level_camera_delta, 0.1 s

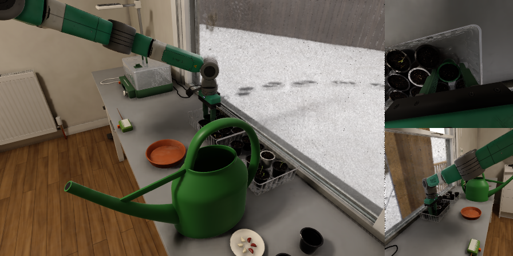R 59 535 906, 1 100 0, -45 0 90, 50. Camera 1375, -2 54 84, 100 3 0

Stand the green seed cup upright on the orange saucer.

R500495500500500500497
